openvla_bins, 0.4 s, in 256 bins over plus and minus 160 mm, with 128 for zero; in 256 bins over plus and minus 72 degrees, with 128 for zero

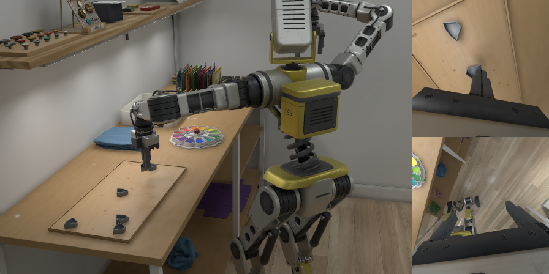R 434 -355 2098, 2 93 36, 88 -19 43, 110. L -213 98 1786, 2 93 36, 65 26 -72, 1. Base. Camera 1588, -2 -93 -36

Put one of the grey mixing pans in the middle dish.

128 128 128 128 128 128 255 157 91 193 129 150 137 0 128 128 128
